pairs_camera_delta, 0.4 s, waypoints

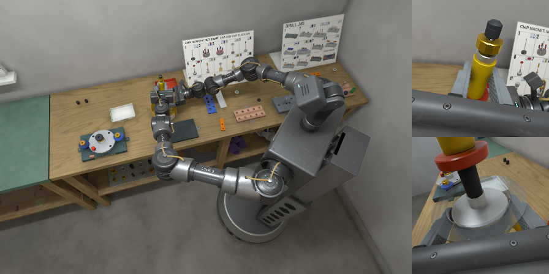R -240 -214 1369, -97 25 7, -19 -87 46, 87. L -232 -275 1258, -13 -76 64, 99 -7 11, 28. Base. Camera 1244, 4 -48 -88

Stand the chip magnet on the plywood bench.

R: position x=+1 y=+2 z=+3 rotation rx=-0.3 ry=-0.6 rz=+0.2 grip=-5 | L: position x=+2 y=-1 z=-3 rotation rx=-0.2 ry=-0.1 rz=+0.1 grip=-28 | base forward=+0 left=+0 turn_left=+0.0
